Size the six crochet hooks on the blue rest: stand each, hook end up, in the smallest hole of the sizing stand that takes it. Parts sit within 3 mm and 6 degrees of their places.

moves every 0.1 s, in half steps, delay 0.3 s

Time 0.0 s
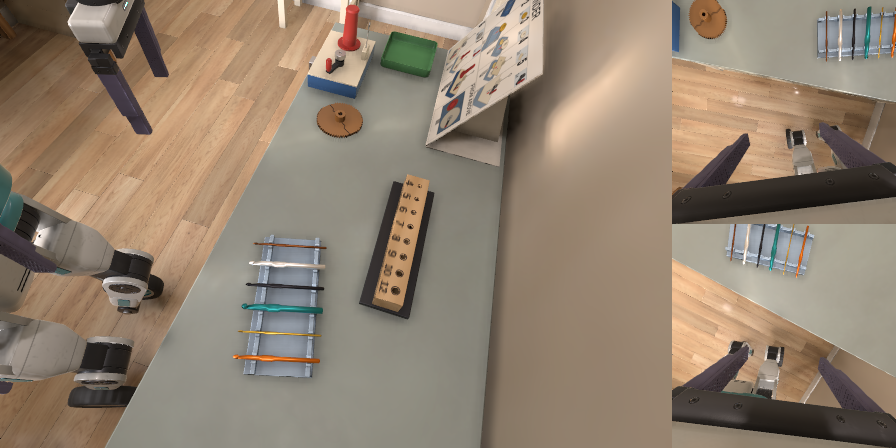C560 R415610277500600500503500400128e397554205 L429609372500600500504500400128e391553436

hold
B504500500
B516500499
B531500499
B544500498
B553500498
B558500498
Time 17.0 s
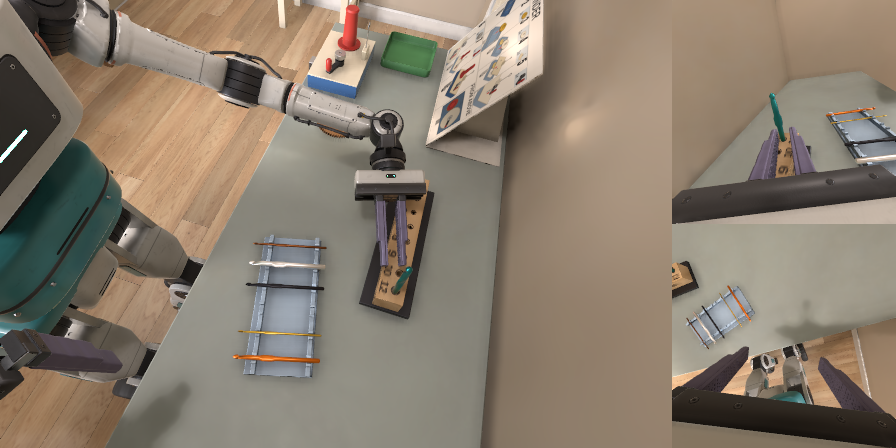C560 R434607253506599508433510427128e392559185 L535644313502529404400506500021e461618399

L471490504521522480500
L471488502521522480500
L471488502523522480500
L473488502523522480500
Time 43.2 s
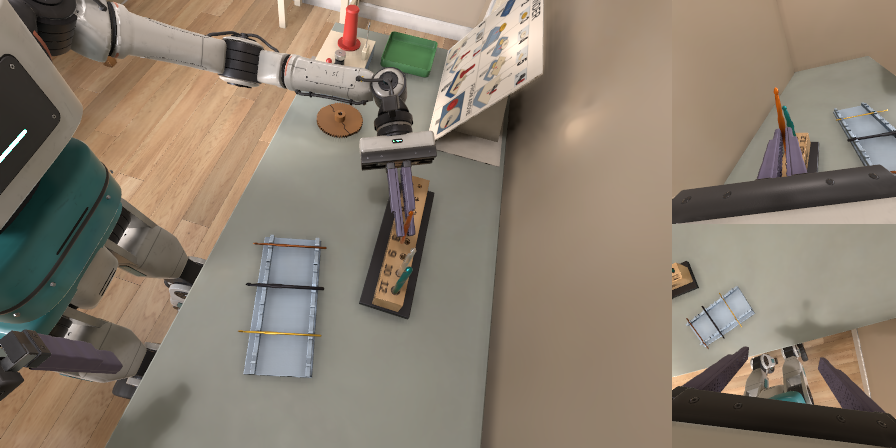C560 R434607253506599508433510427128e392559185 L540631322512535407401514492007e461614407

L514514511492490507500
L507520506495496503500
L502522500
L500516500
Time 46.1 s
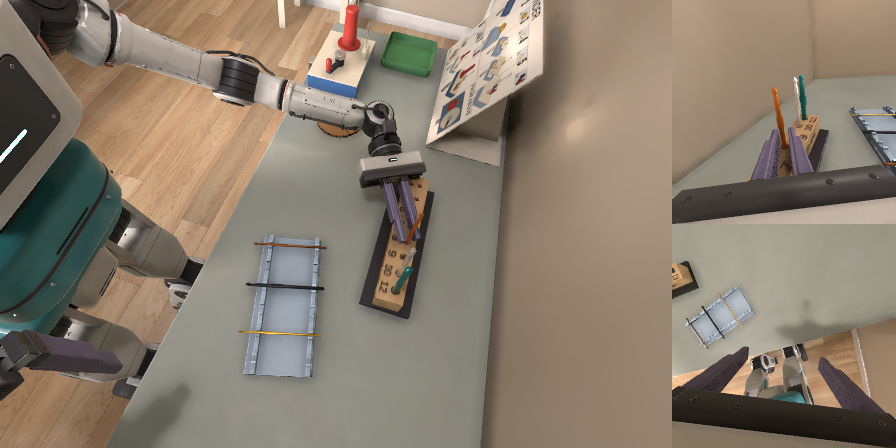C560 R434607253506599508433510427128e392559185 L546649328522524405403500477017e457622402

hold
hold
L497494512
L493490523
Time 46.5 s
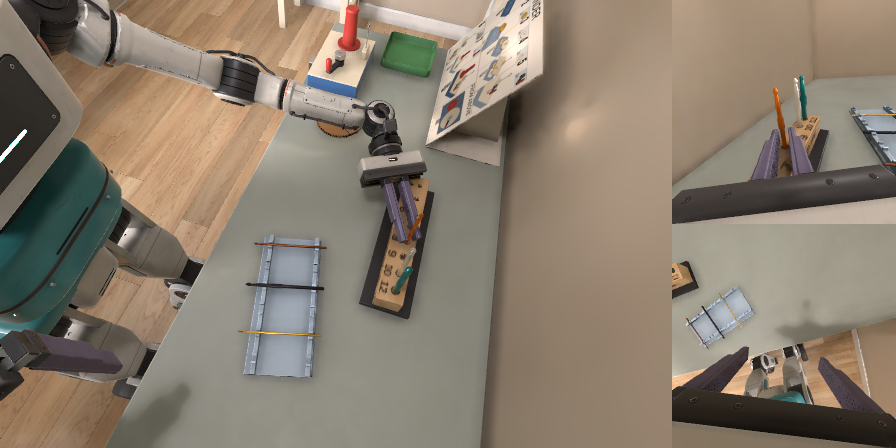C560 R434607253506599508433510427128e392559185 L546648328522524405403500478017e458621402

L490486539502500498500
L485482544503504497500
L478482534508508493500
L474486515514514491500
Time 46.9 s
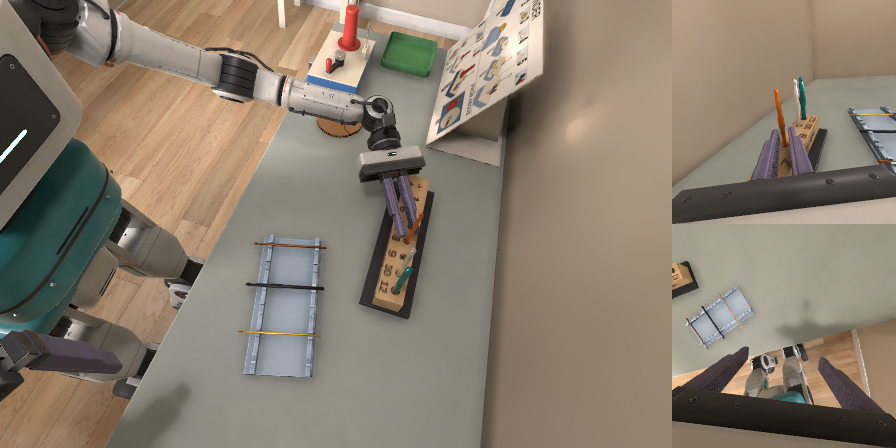C560 R434607253506599508433510427128e392559185 L545647331522524405403500477017e457621404

L470488496517520487500
L470488485520522484500
L469490483522522482500
L469488481523522480500
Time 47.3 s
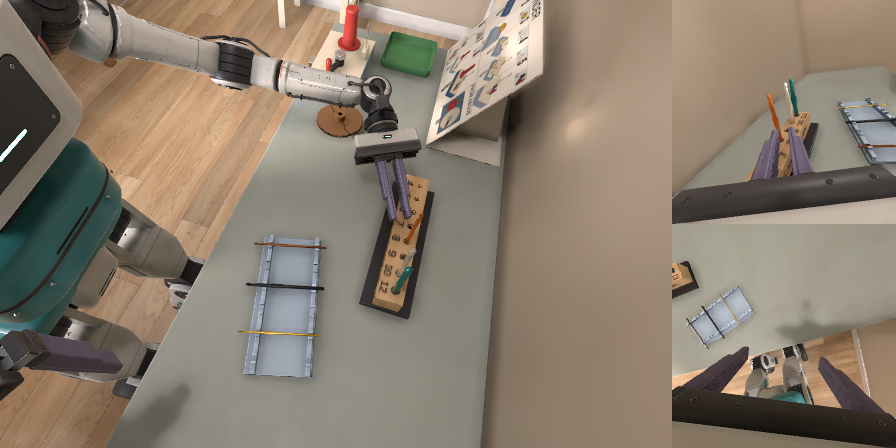C560 R434607253506599508433510427128e392559185 L540643337516530406401507485017e455619411

L469490481522524482500
L469490481522524482500
L469490481522524482500
L469490481522522482500
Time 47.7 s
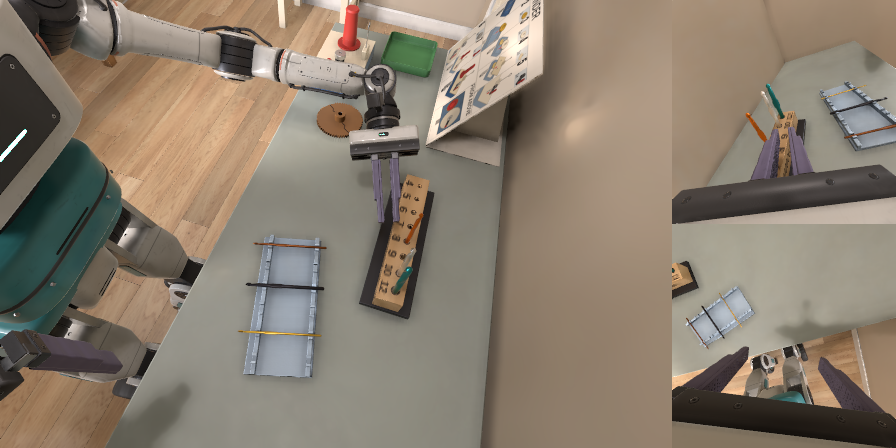C560 R434607253506599508433510427128e392559185 L533641333506543410403522504017e456615413

L469488481522522482500
L469488481522524484500
L469490481522524484500
L469494481522522482507
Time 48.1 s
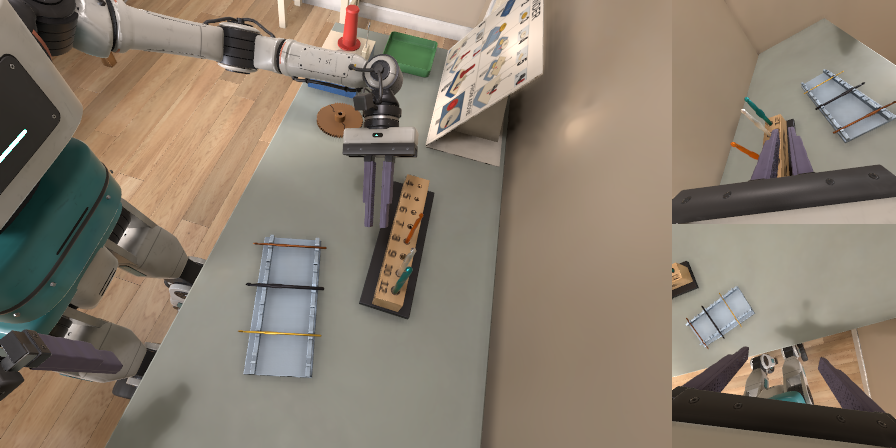C560 R434607253506599508433510427128e392559185 L527639329498558418409533525017e459611414

L469502483522522482500
L469506483522524482500
L469510481522524482500
L469514481522522482500
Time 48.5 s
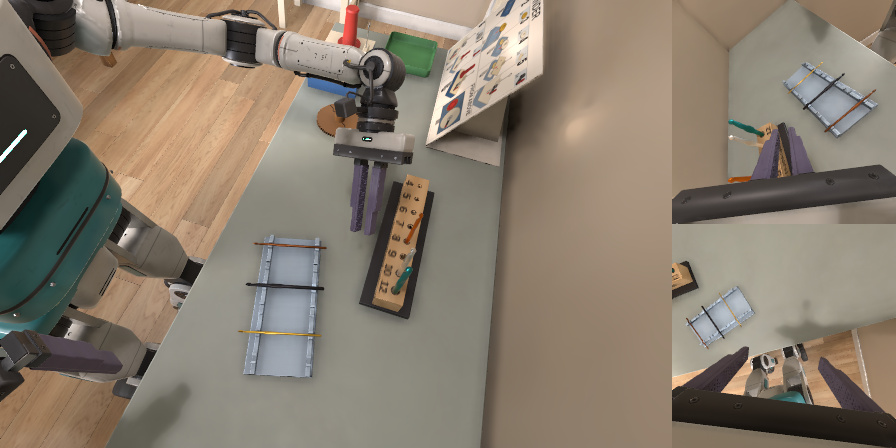C560 R434607253506599508433510427128e392559185 L520637325494571430420539546017e462606412

L469516483522522482500
L469514483522524484500
L469514483522524484500
L471514484522522482500
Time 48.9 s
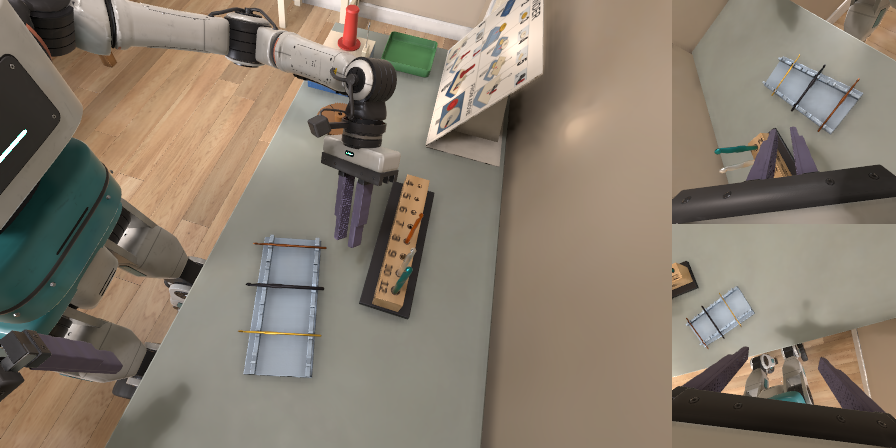C560 R434607253506599508433510427128e392559185 L513640321494583444435539566024e465604410

L471514482522522482500
L471512484522522482500
L469514483522524482500
L469514483522524482500
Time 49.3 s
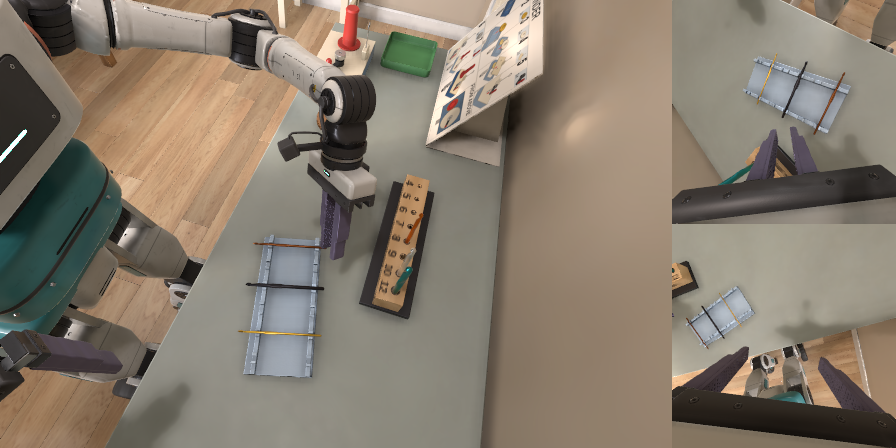C560 R434607253506599508433510427128e392559185 L507643318497592460453534582024e467602406

L469514481522522482500
L471514484522522482500
L471514484522522482500
L471514482522522484500
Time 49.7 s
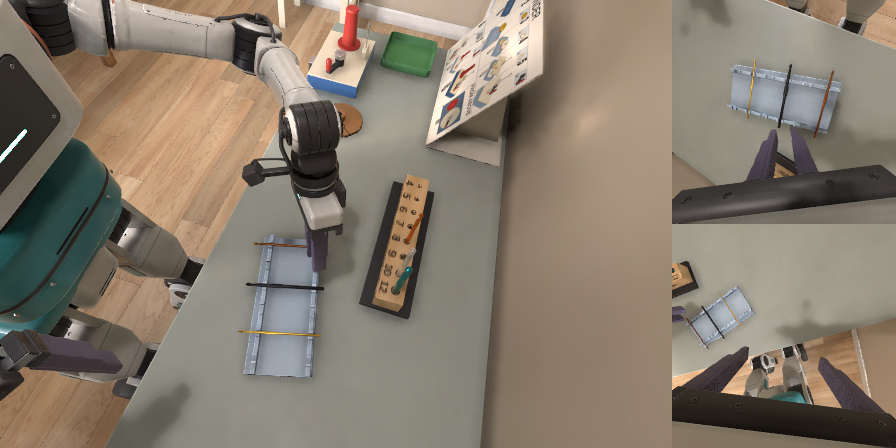C560 R434607253506599508433510427128e392559185 L500646314505597476473525593024e470600400

L471514482522522484500
L473514484520522484500
L478518487515516487500
L486522491510512490500
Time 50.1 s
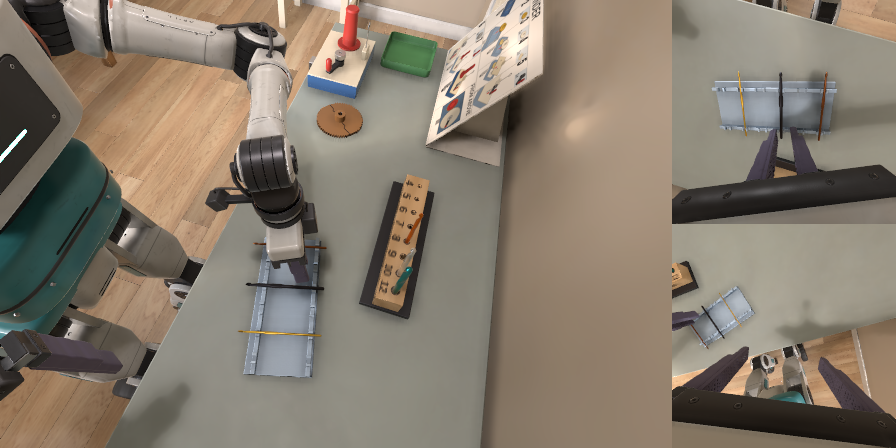C560 R434607253506599508433510427128e392559185 L493649310515598490492511599024e473598391

L491520496507506495500
L496512499
L500506500
hold
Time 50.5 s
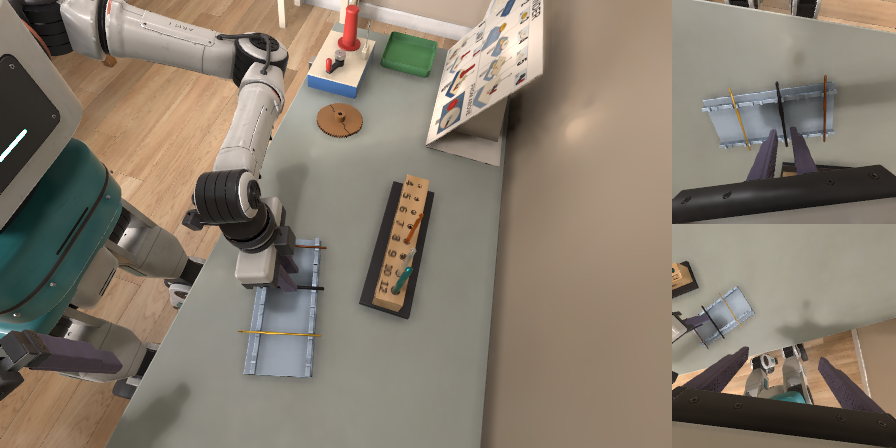C560 R434607253506599508433510427128e392559185 L489653308524597498504501600024e474598384

hold
hold
L500520500
L500540502500502500500
L500542502
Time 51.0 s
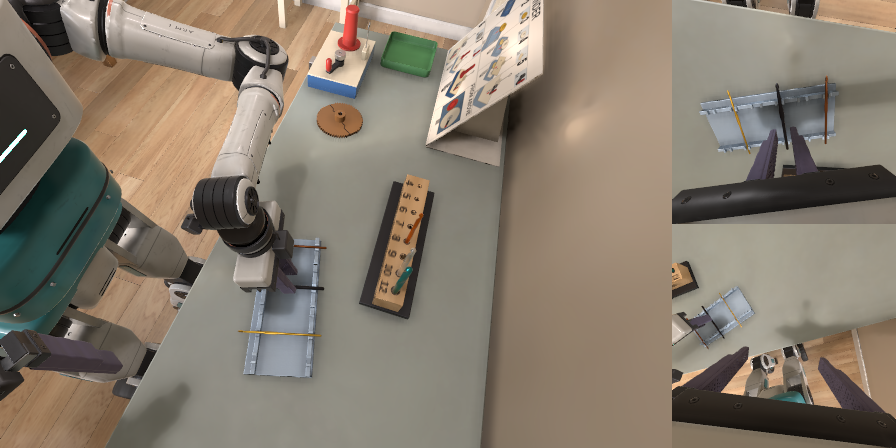C560 R434607253506599508433510427128e392559185 L489654308524597499504500600024e474599383

L500532500
L500522498
L500512500
hold
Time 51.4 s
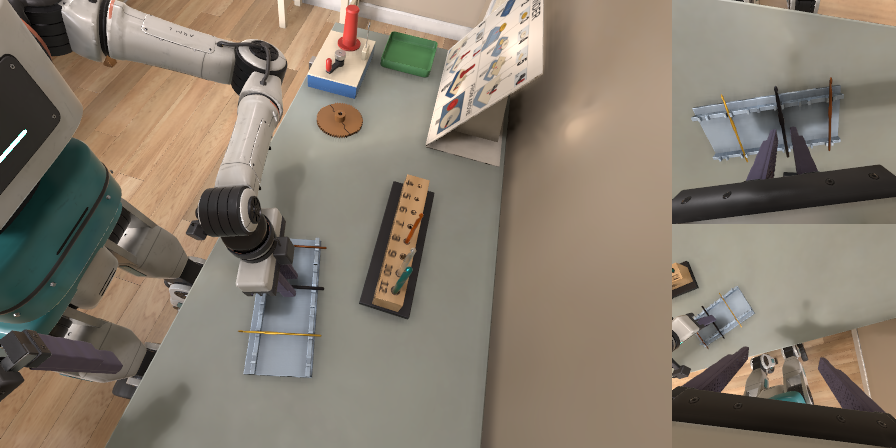C560 R434607253506599508433510427128e392559185 L489661308524597499505500600024e473601384

hold
L500500500500500500476
hold
hold
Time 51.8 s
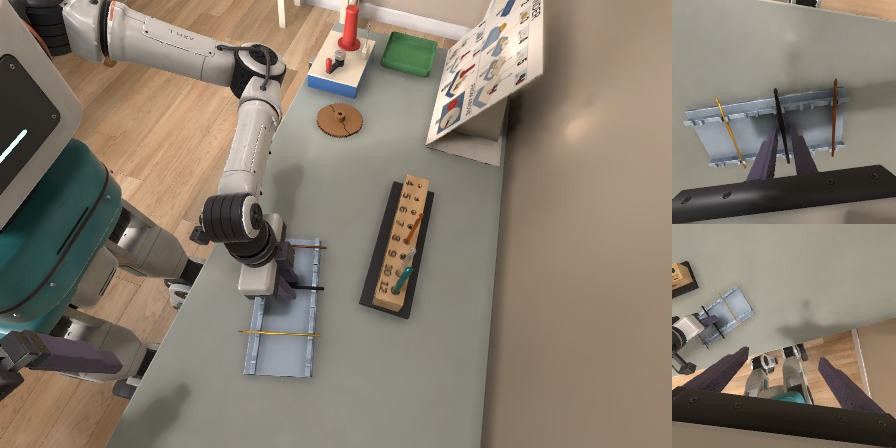C560 R434607253506599508433510427128e392559185 L489664308524597499505500600024e472603384

hold
hold
hold
hold
hold
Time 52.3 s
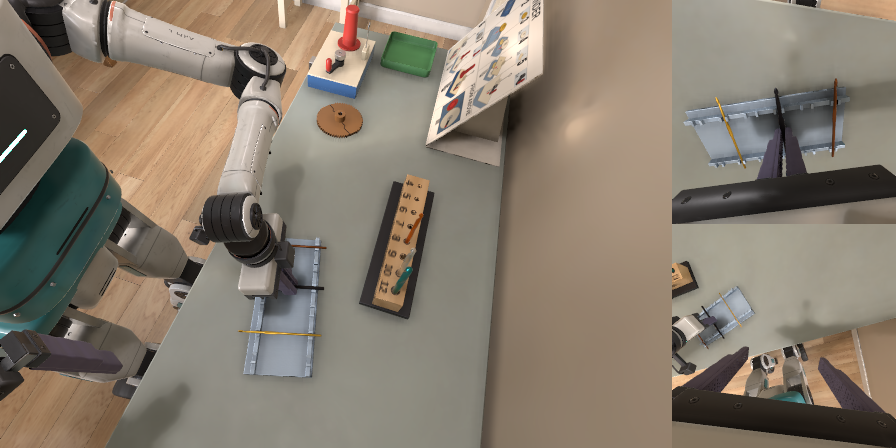C560 R434607253506599508433510427128e392559185 L489664308524597499505500600006e472603384

L500488500
L502474500498498502500
L507456504495494503500
L513444507491490506500
L523440509485484511500
L530440515480480516500
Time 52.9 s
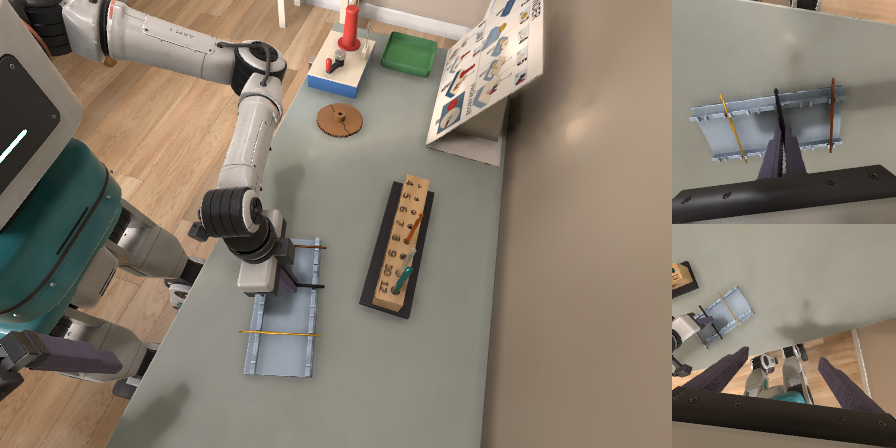C560 R434607253506599508433510427128e392559185 L489660308523597498504501600006e473602384

L534442515478478518500
L534442515476476517500
L534442515476476517500
L534442515478476518500
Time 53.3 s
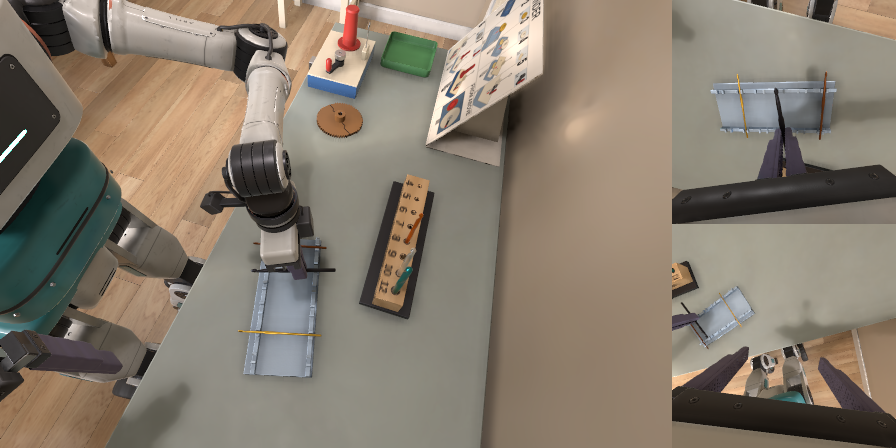C560 R434607253506599508433510427128e392559185 L495647311515598489490513599006e473598390

L534442515478476518500
L535444516478476518500
L535452518476476517500
L534460515476476517500
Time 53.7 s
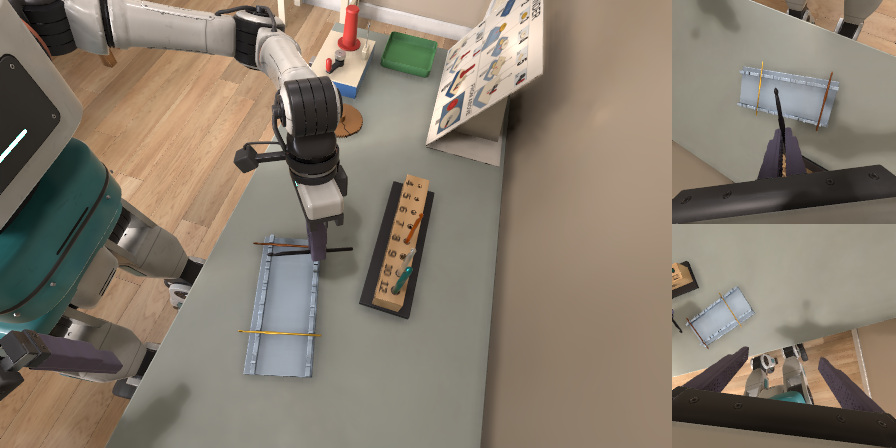C560 R434607253506599508433510427128e392559185 L502634314505596473470527591006e473595397

L534476515476476517500
L534488515478476518500
L535498518478476518500
L533502517476476517500
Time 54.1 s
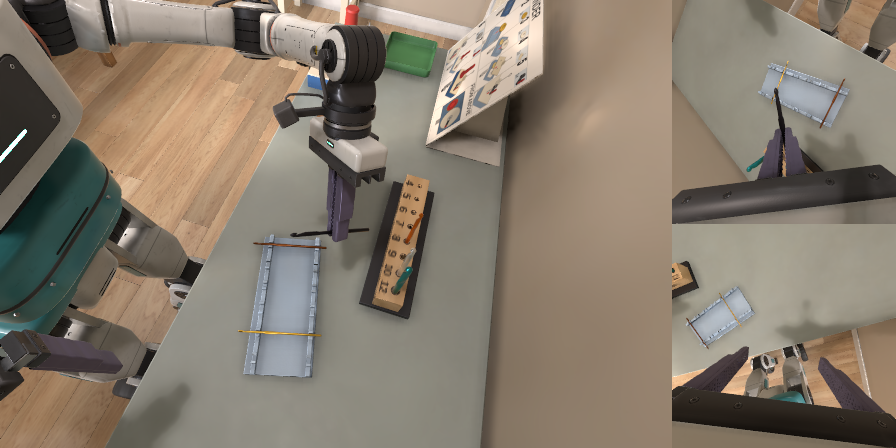C560 R434607253506599508433510427128e392559185 L509624317498590456450537578006e471594402

L534502515476476517500
L535500516476476517500
L535502518478476518500
L535502518478476516500
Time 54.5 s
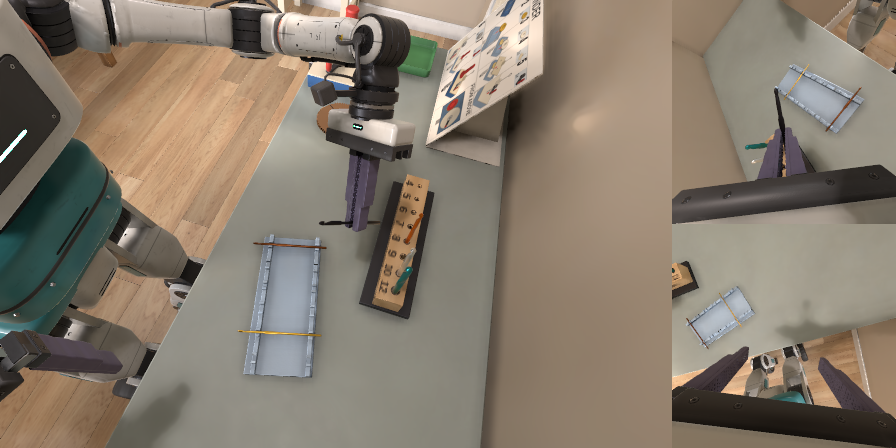C560 R434607253506599508433510427128e392559185 L517624321495580441431541560006e469597407

L533502517476476515500
L533502517476476517500
L535502518476476517500
L535500516478476518500
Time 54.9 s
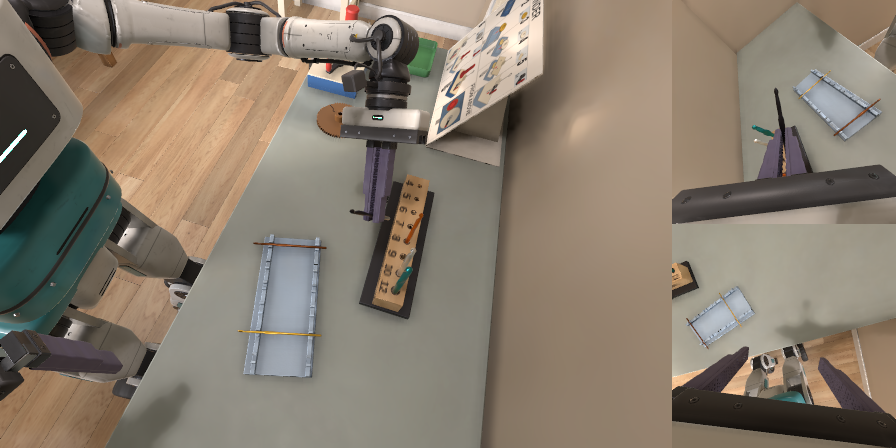C560 R434607253506599508433510427128e392559185 L525624324497568427417539540006e466601410

L535500516478476518500
L535500518476474517500
L535502518476474517500e485528501
L535502518476476517500
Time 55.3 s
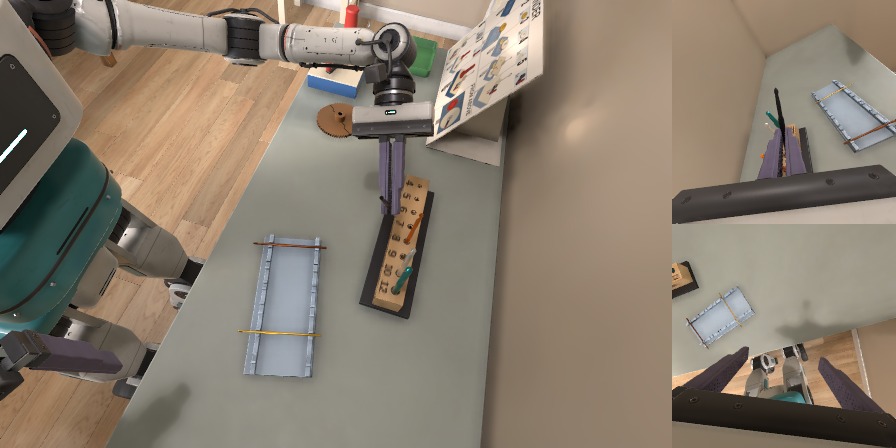C560 R434607253506599508433510427128e392559185 L532624328503554416407532517006e463605412

L534502515478476518500
L535502518478476518500
L535502518478476516500
L532504515478478516500
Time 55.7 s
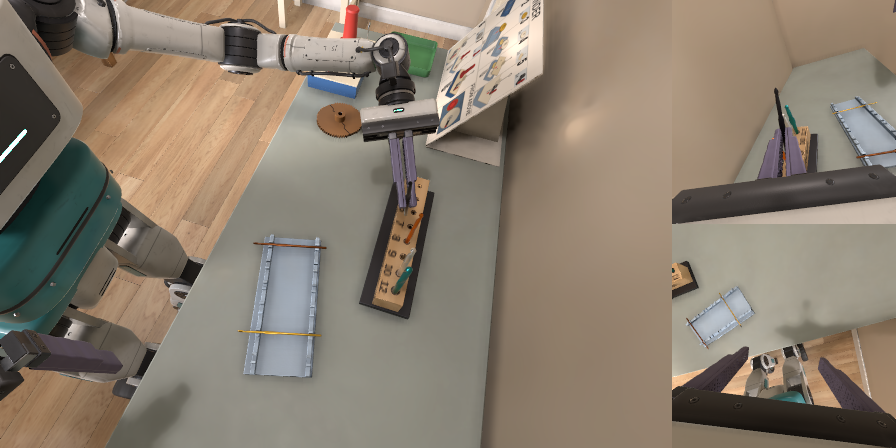C560 R434607253506599508433510427128e392559185 L540624332513540409402519495006e460610412

L526508512483482513500
L518514510488488508500
L509520506493494505500
L502526502
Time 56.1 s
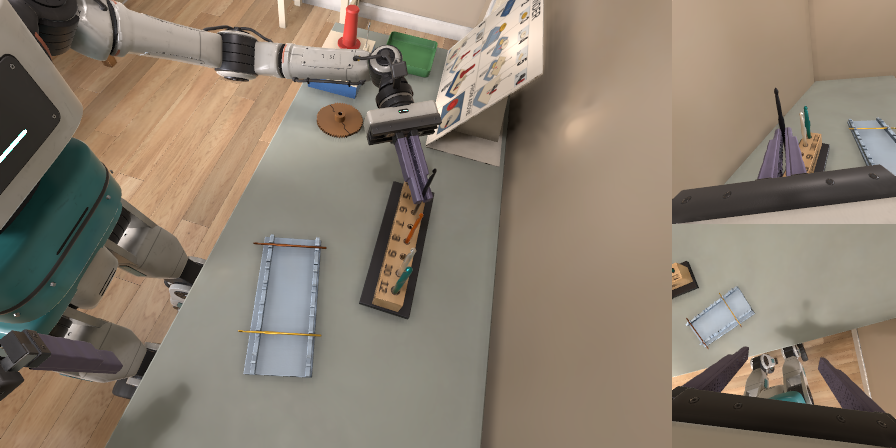C560 R434607253506599508433510427128e392559185 L547625335524527407403504476006e458614412

L500528498
L500528498
L498526500
L500524502
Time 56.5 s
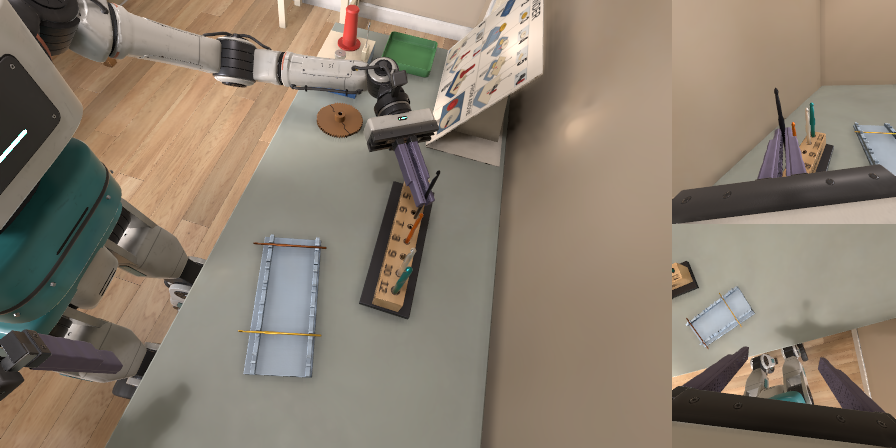C560 R434607253506599508433510427128e392559185 L549630336527524407404500472006e457617411

L500518500
L500510500
hold
L500502500
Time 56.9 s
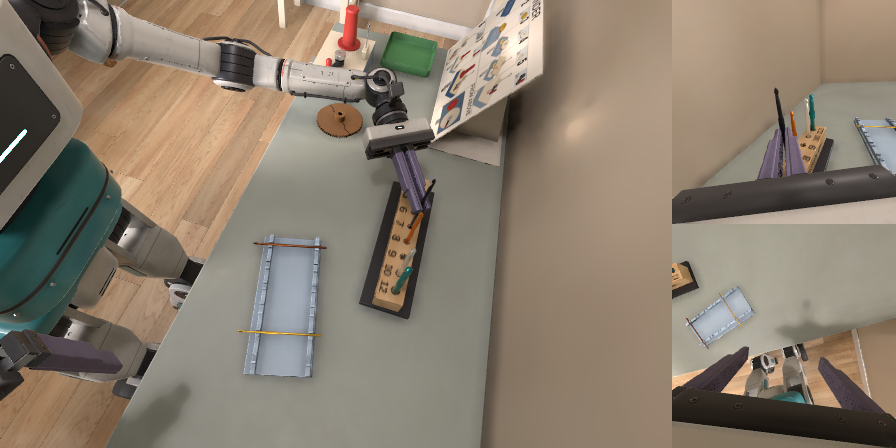C560 R434607253506599508433510427128e392559185 L549635336527524407404500472006e456619409

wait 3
L500502500
L500504500
L500508500
L500510500
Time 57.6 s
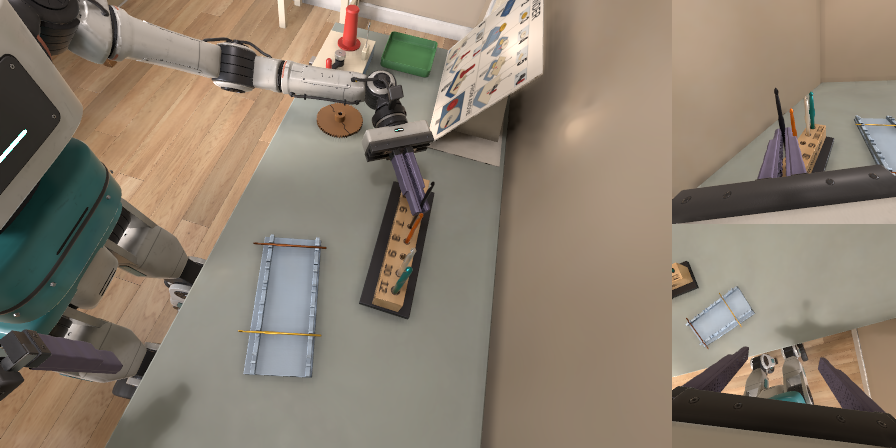C560 R434607253506599508433510427128e392559185 L549636336527524407404500472006e456619409

L500510500
L500508500
L500506500
hold
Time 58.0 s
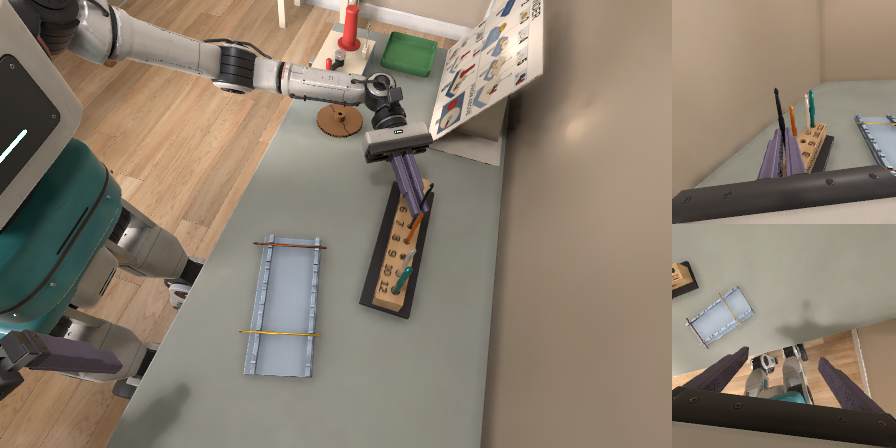C560 R434607253506599508433510427128e392559185 L549638336527524407404500472006e456619409

hold
hold
L500512500
L500526500
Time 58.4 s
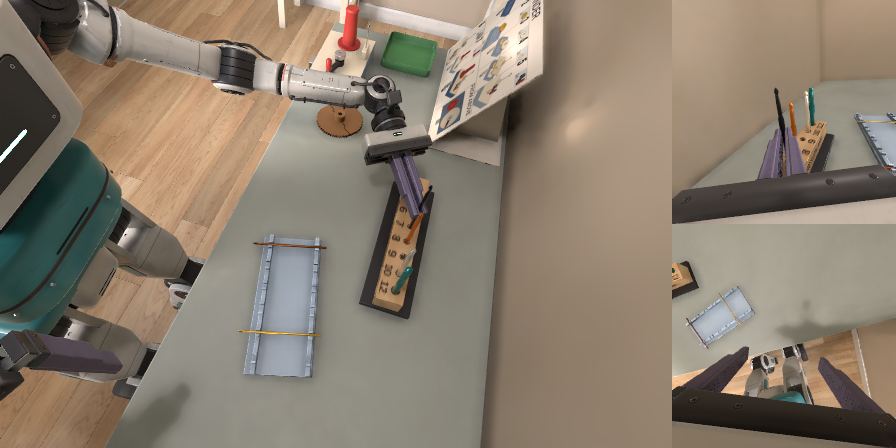C560 R434607253506599508433510427128e392559185 L549639336527524407404500472006e456620408

L500534500
L500534500
L500526500
L500516500500500500510
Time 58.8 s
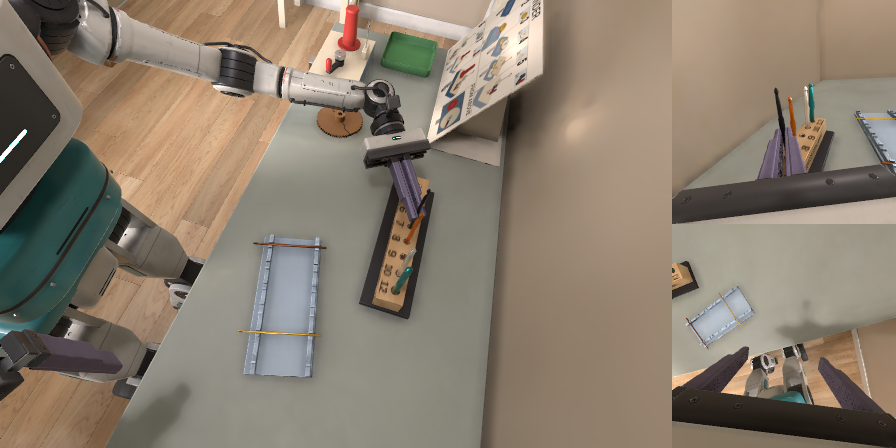C560 R434607253506599508433510427128e392559185 L549643336527524407404500472006e456620407

L500508500
hold
hold
L500500502
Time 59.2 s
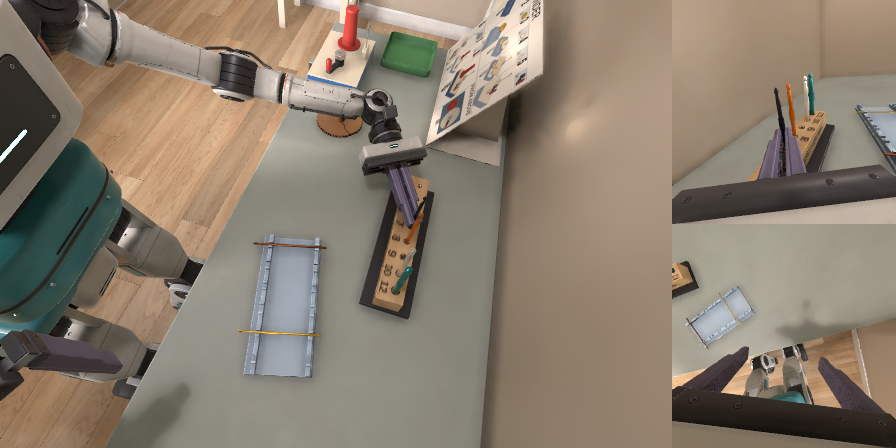C560 R434607253506599508433510427128e392559185 L549648336527524407404500472008e456621405

L498496510
L493490521
L485482532502502498500
L479478532507508495500
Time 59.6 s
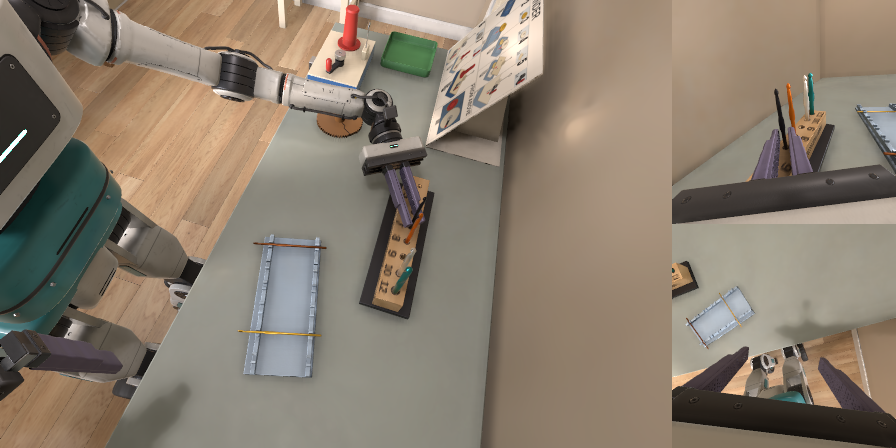C560 R434607253506599508433510427128e392559185 L549648337527524407404500472016e457621405

L473480521514514491500
L468486505519520486500
L466488495522522482500
L467488491522524482500
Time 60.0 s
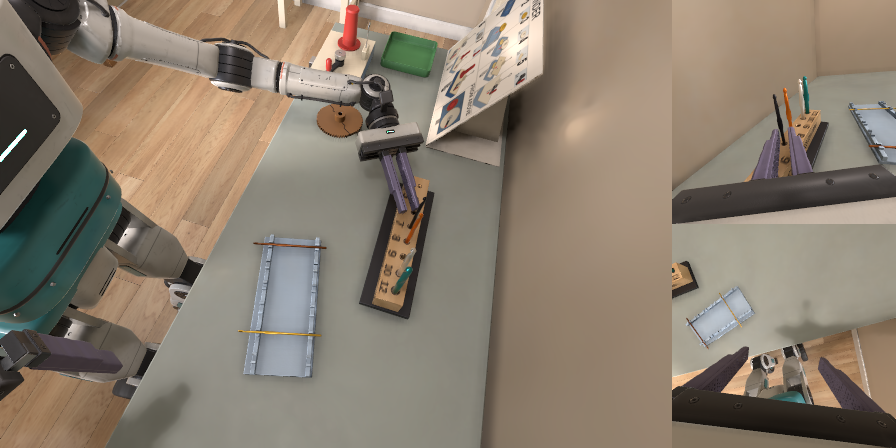C560 R434607253506599508433510427128e392559185 L546644343524527407403503476016e454620410

L467488491522524482500
L468490489524526483500
L466492489524526483500
L467488491524524483500
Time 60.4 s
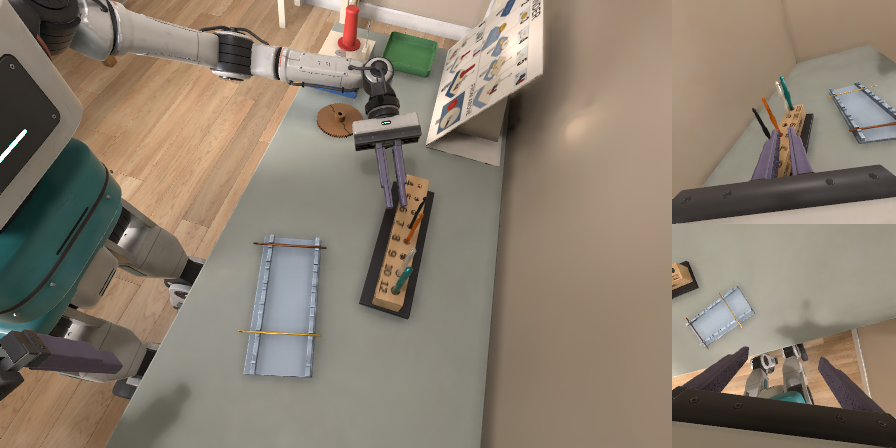C560 R434607253506599508433510427128e392559185 L538641342513540409402519494016e455616415

L465488491524524483500
L465488491522524482500
L467490491522524482500e509490498
L467492491524526483506e509488496
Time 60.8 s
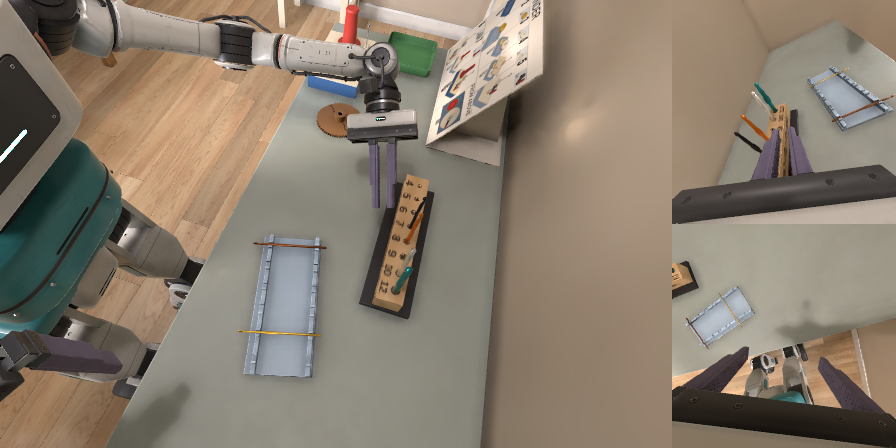C560 R434607253506599508433510427128e392559185 L531639340504555416407532517016e457612417

L468496489524526483500
L467504491524524483500
L467510491524524483500
L467512493522524482500
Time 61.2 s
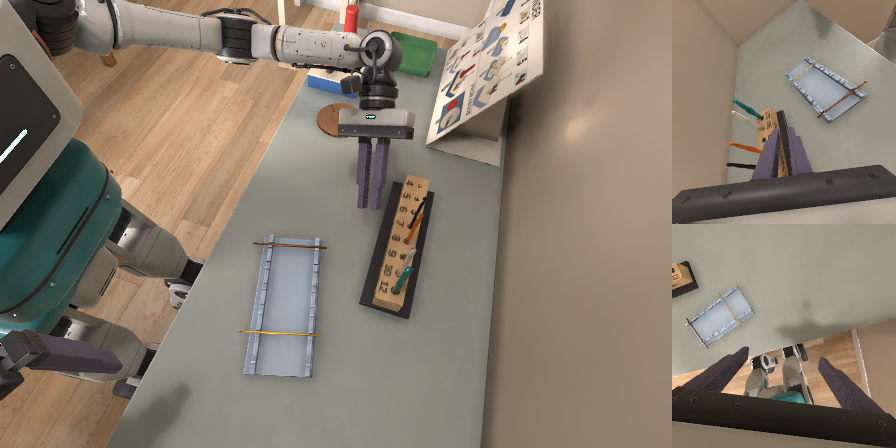C560 R434607253506599508433510427128e392559185 L524637338498568427417539540016e458608417

L467514491522524482500
L467516491524524483500
L467516491524526483500
L467514491524524483500
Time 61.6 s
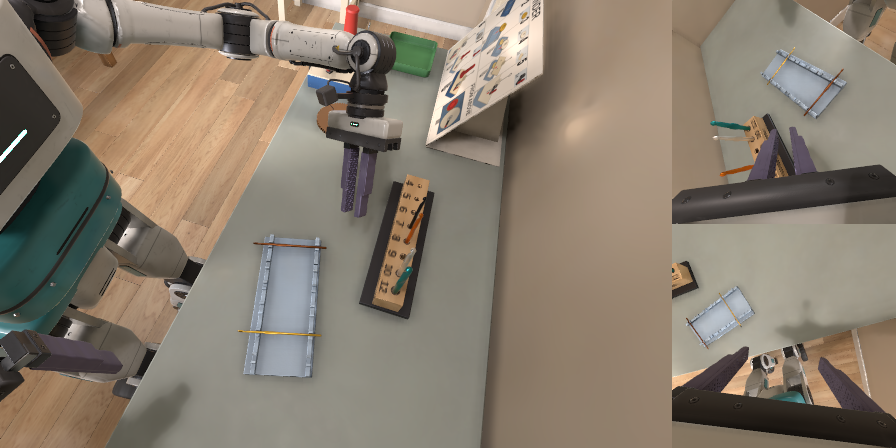C560 R434607253506599508433510427128e392559185 L516639336496581441432541561022e459606417

L467514493524524483500
L467516493522524482500
L469514491522524482500
L469514491524524483500
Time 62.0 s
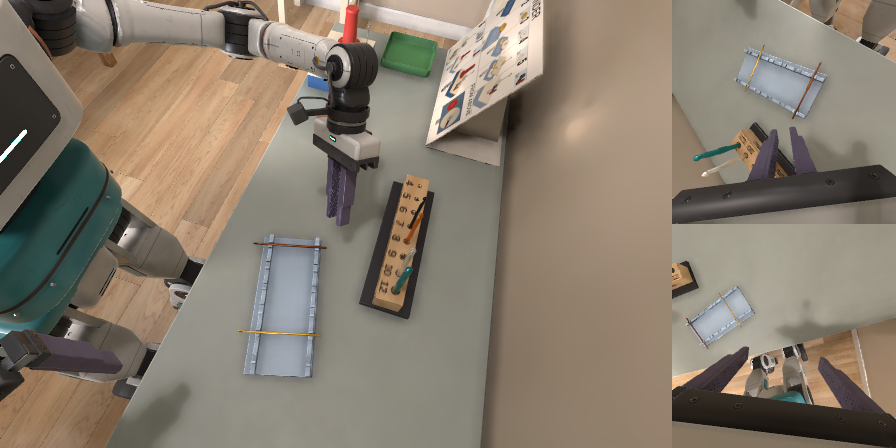C560 R434607253506599508433510427128e392559185 L509642334499591458450536579022e461604416

L467514491524524483500
L467514491524524485500
L467514493524524485500
L467516493524524483500
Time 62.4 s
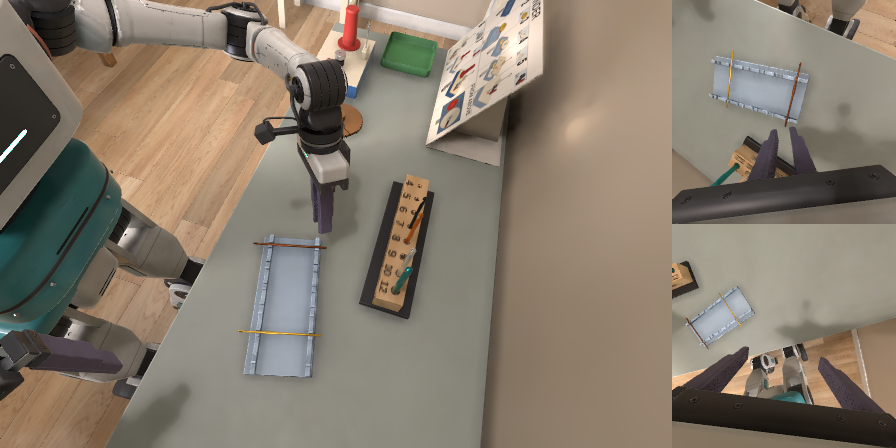C560 R434607253506599508433510427128e392559185 L502646333506596474471527592022e463603414

L469516491522524482500
L471516492522522484500
L477520495517518487500
L483522494512514490500
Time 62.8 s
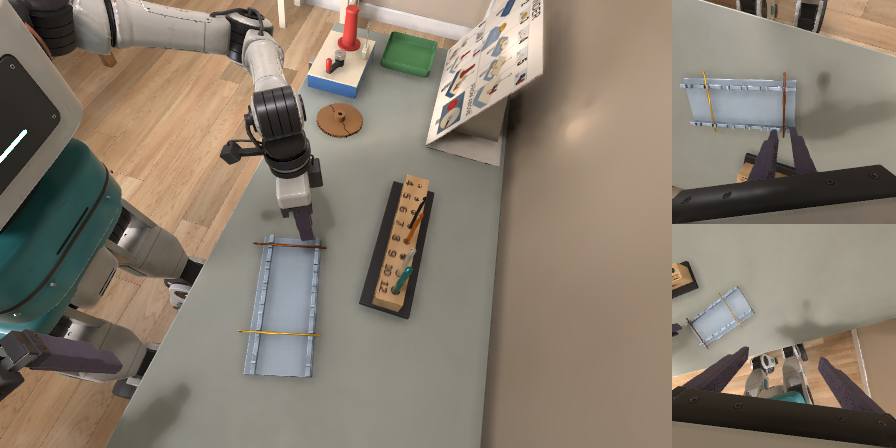C560 R434607253506599508433510427128e392559185 L495649331516598489491512599022e465603409

L490518498507508495500
L496514499
hold
hold
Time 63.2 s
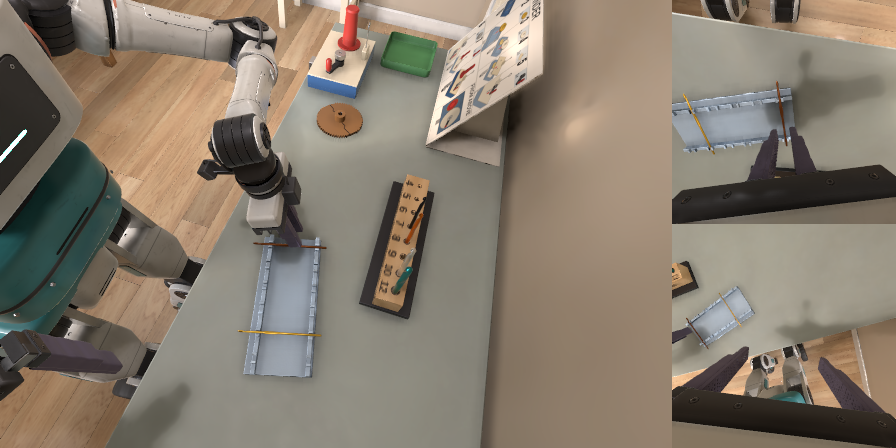C560 R434607253506599508433510427128e392559185 L490653330524597498504501600022e467604405

L500500500
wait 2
L498522500
L498540500
L500542500
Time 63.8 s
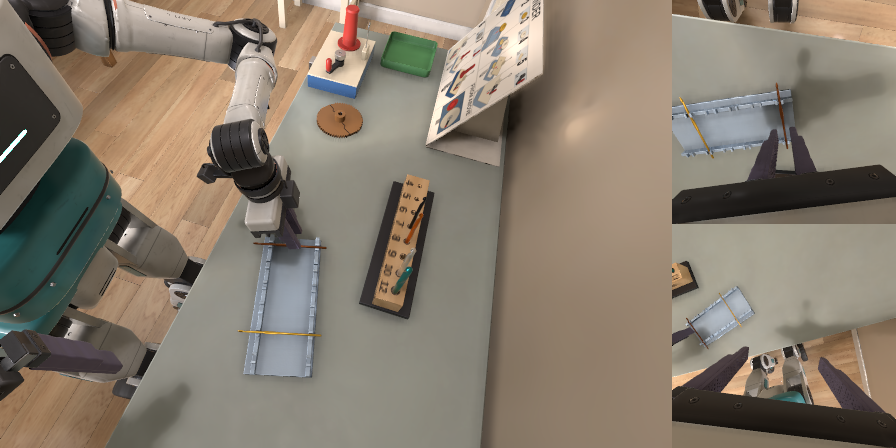C560 R434607253506599508433510427128e392559185 L490654330524597499504500600022e467604404

L500532500
L500522500
L500512500
hold
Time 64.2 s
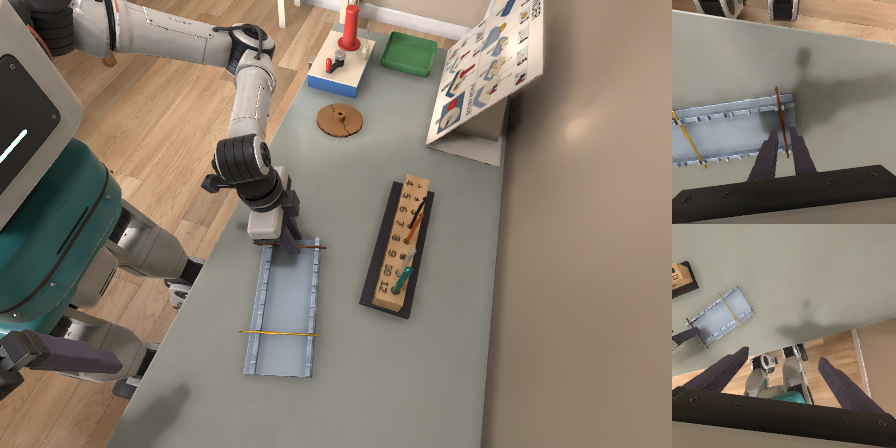C560 R434607253506599508433510427128e392559185 L490662330524597499504500600022e466607405

hold
L500500500500500500478
hold
hold
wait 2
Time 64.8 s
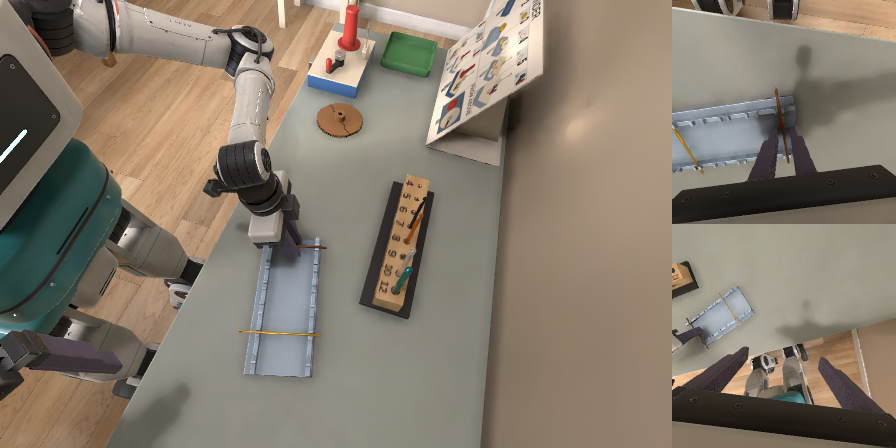C560 R434607253506599508433510427128e392559185 L490664330524597499504500600022e465608405

hold
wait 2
L500488500
L502474500
L508462502495496503500
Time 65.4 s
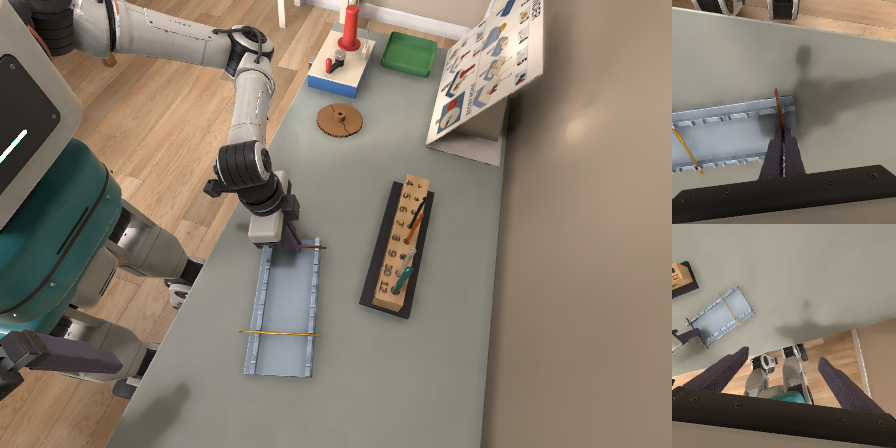C560 R434607253506599508433510427128e392559185 L490664330524597499504500600004e465608405

L513456505491490506500
L523456509485484511500
L530462513481480514500
L534466511478476516500
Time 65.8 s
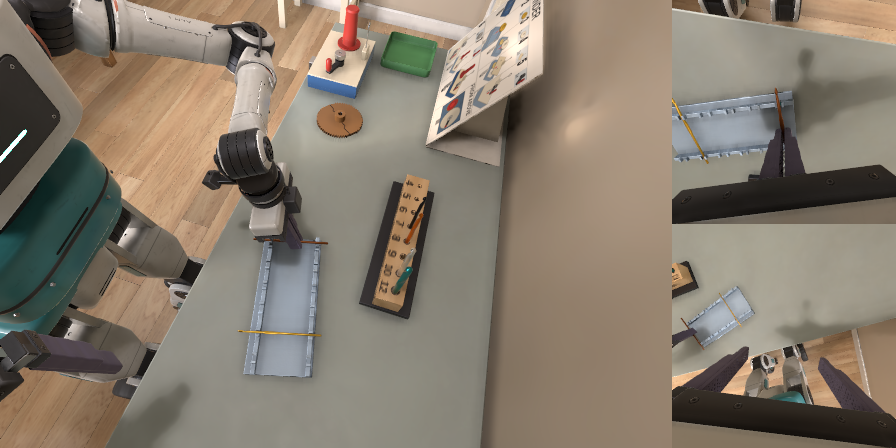C560 R434607253506599508433510427128e392559185 L491658330523597497502503600004e466607405

L534466511476476515500
L534466513476476515500
L534468513476476515500
L536468512476476515500
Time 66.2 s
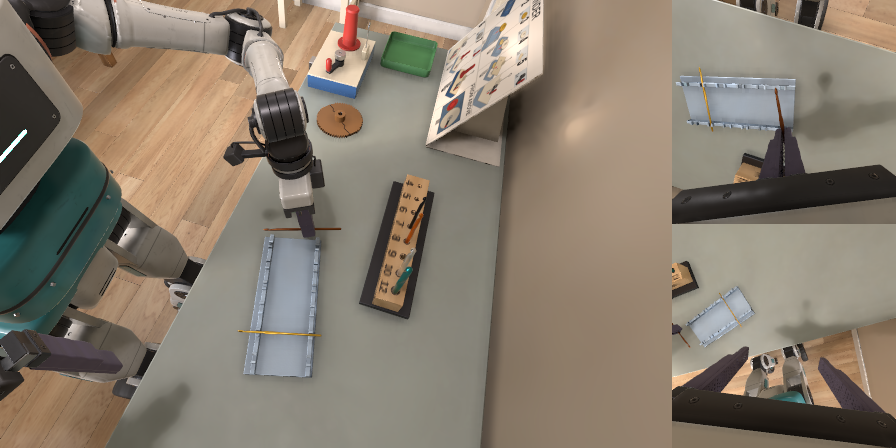C560 R434607253506599508433510427128e392559185 L498650332513598485485517597004e465603410

L536468512476476515500
L536470514476476515500
L534472513476476515500
L534478511476476515500
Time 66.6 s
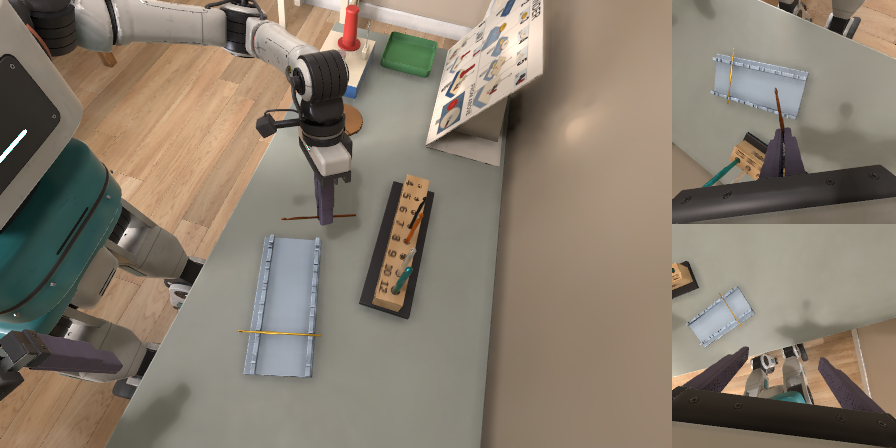C560 R434607253506599508433510427128e392559185 L505642335505595469465531589004e463602415

L536486512479474514500
L536492514478474516500
L534494513476476515500
L534494513476476515500
